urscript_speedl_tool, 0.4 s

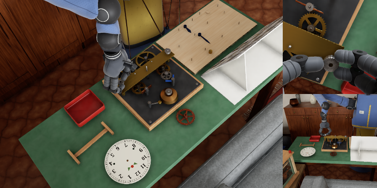R -176 998 687, 0 100 0, -50 0 -87, 15, tips 0 -21 158, 15 16 160, -15 17 160. Camera 1929, -8 84 53, 100 10 0

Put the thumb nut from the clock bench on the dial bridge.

speedl(in_tool([-0.001, 0.000, 0.012, 0.00, 0.00, 0.00]), a=5)
rq_move(254)
set_thumb([0.000, 0.000, 0.000])
set_index([0.000, 0.000, 0.000])
set_middle([0.000, 0.000, 0.000])
